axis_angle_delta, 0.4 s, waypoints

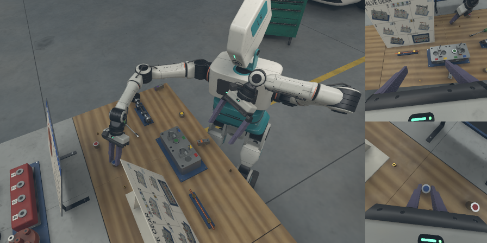R 652 -422 30, 43 -2 -90, -3 -100 0, 30. L 408 35 259, 50 -28 -82, -50 -87 0, 128. Base. Camera 1034 245 1025, -57 -37 -73, -49 87 -5

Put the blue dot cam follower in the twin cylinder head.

right position: -0.1 0.1 1.4; rotation: 0.00 0.01 1.00 0.5; gripper: 0.0
